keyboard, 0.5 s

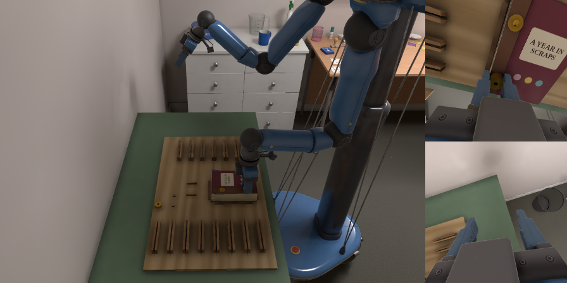R -148 658 1436, -54 84 6, 12 0 99, 70. L 125 893 862, 0 100 0, -11 0 99, 23. Base. Camera 973, 0 62 79, 100 0 0

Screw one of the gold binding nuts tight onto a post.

L> e64 x23
